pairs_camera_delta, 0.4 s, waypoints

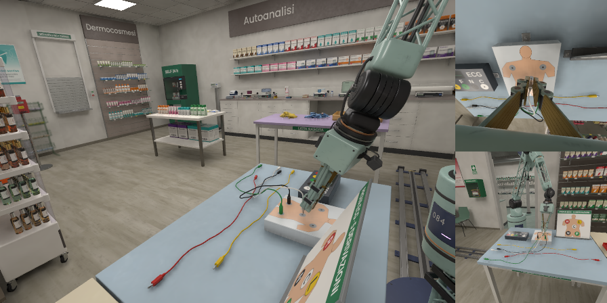R 243 150 662, -21 80 57, -73 26 -64, 10. Camera 451, -6 -95 -30

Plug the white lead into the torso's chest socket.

position x=+0 y=+9 z=+3 rotation rx=+0.0 ry=-0.1 rz=+0.1 grip=-10
